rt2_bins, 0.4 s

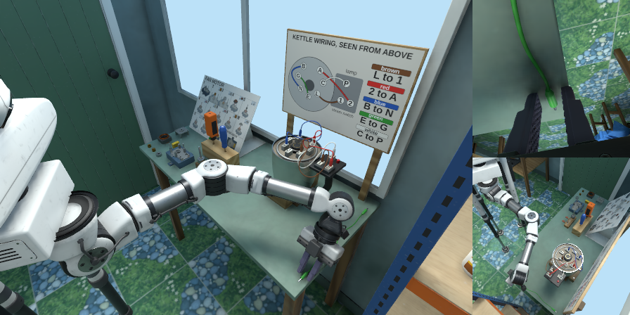R 764 -102 15, -45 -21 -87, 43 -90 0, 22. Base. Camera 503 -428 726, 19 78 -60, 96 -27 -5

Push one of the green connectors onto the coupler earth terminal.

0 128 128 128 130 128 128 254 128 128 128
